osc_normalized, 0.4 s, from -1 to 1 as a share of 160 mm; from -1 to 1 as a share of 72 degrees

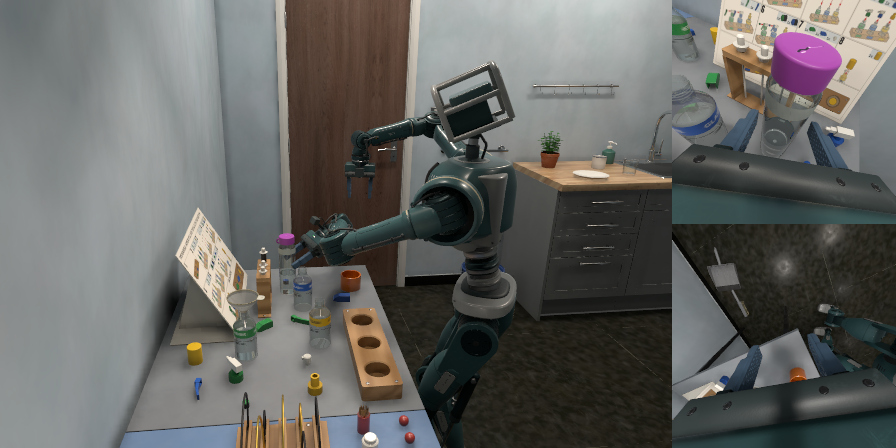R 461 -237 254, 1 0 -100, -96 -29 -1, 65. L 558 131 111, 58 66 -48, 75 -66 1, 69. Base. Camera -165 1419 753, 38 -87 -33, -92 -40 1

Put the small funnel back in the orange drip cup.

[0.000, 0.000, 0.000, 0.000, 0.000, 0.000, -0.18, -0.370, -0.150, 0.265, -0.042, 0.089, -0.024, -0.80, 0.000, 0.000, 0.000]
